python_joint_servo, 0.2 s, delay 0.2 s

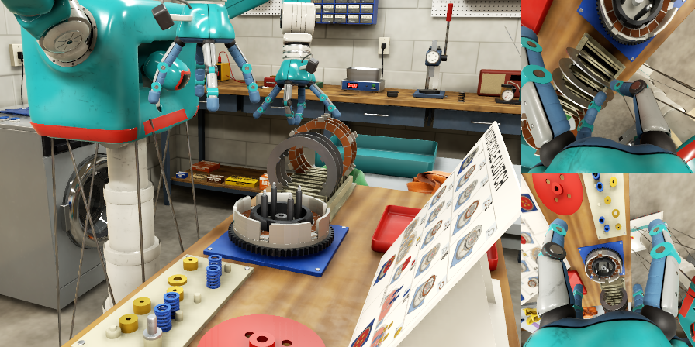R joints 129 93 -122 112 -65 82 93, 382 -405 1150, -1 0 -100, -50 87 1, 126, tips 0 -73 123, 72 0 123, 0 72 123, -72 0 123. L joints 116 27 -105 90 -59 53 -28, 433 -29 1058, 4 -18 -98, -20 -97 17, 13, tips 0 13 123, 96 0 108, 0 -13 123, -92 0 112. Torso joints 508. Base. Camera 657 -1074 1242, -26 92 -28, 96 28 2
right.servo_j([2.245, 1.617, -2.129, 1.953, -1.138, 1.437, 1.631])
right.gripper.move(0.126)
right.move_thumb(0.000, -0.073, 0.123)
right.move_index(0.072, 0.000, 0.123)
right.move_middle(0.000, 0.072, 0.123)
right.move_ring(-0.072, 0.000, 0.123)
left.servo_j([2.023, 0.465, -1.830, 1.572, -1.027, 0.930, -0.485])
left.gripper.move(0.013)
left.move_thumb(0.000, 0.013, 0.123)
left.move_index(0.096, 0.000, 0.108)
left.move_middle(0.000, -0.013, 0.123)
left.move_ring(-0.092, 0.000, 0.112)
torso.move(0.508)
base.move(0.000, 0.000, 0.000)

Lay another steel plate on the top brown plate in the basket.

left.servo_j([2.116, 0.374, -1.919, 1.558, -1.075, 0.974, -0.295])
left.gripper.move(0.012)
left.move_index(0.096, 0.000, 0.109)
left.move_ring(-0.096, 0.000, 0.109)
